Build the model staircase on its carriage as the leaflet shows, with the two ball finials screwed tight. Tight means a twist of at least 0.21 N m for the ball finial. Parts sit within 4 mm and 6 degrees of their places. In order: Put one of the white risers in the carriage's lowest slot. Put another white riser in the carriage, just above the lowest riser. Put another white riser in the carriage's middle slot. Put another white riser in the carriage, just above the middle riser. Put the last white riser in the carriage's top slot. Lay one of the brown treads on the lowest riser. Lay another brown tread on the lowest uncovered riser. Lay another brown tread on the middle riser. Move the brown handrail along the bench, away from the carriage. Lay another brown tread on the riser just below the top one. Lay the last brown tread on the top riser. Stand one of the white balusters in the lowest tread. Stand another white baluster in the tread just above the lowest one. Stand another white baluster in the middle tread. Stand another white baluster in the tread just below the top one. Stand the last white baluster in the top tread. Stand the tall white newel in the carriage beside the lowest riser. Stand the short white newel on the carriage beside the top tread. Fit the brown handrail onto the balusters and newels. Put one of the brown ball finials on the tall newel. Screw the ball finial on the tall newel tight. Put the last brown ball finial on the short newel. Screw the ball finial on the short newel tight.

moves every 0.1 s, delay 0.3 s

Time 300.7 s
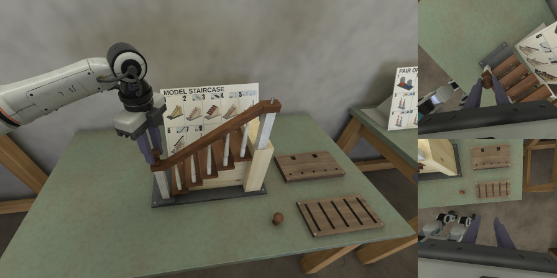C543 R603569300500600500599500489038e635522235 L462598341500600499539500592029e401542299 E506543

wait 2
L500502501500510500507
L500503500500523500500
L500503500500536500500
L500503500500546500500
L500503500500551500500
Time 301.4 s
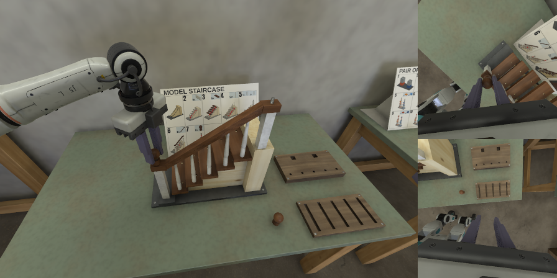C543 R603569300500600500599500489038e635522235 L462598341500600499549501587029e401542299 E506543

L500503500500552500500
L500503500500552500500
L500503500500552499500
L500503500500552499500
L500503500500552500500
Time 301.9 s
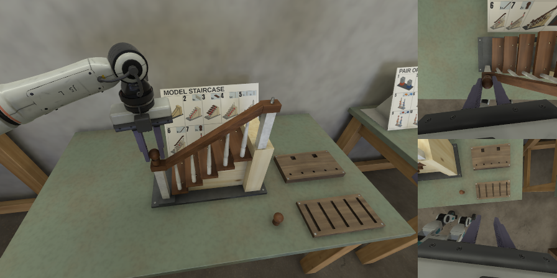C543 R603569300500600500599500489038e635522235 L462598341499600500598501518030e401541299 E506543

L500503500500552500500
L500503500499552500500
L499502500499552500500
L499502500500552500500
L500502499500552500500
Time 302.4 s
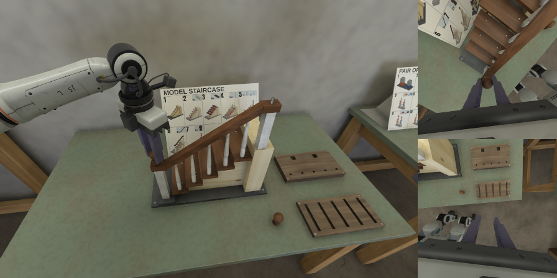C543 R603569300500600500599500489038e635522235 L462598341500600500570500429030e400541299 E506543

L500502500500552500500
L500502500500552500500
L500502500500552500500e498496499
L500502500500552500500
L499502500500552500500
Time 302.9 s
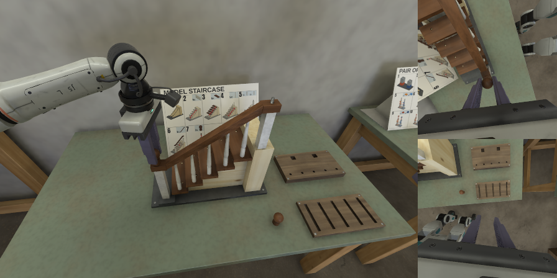C543 R603569300500600500599500489038e635522235 L462598341500600500481500402030e400540299 E506543

L499502500500552500500
L500502500500552500500
L500502500500552500500
L500502500500552500500
L500502500500551500500
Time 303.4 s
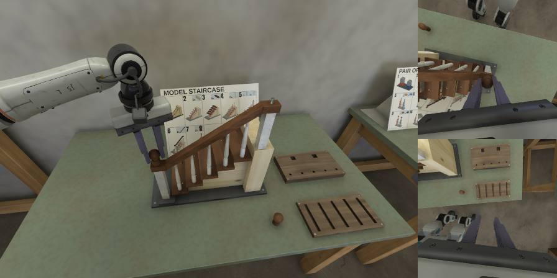C543 R603570300500600500599500489038e635522235 L462598340500600500408500461030e400539299 E506543

L500502500500550500500
L500502501500541500500
L500502501500530500510
L500502500500516500500
hold
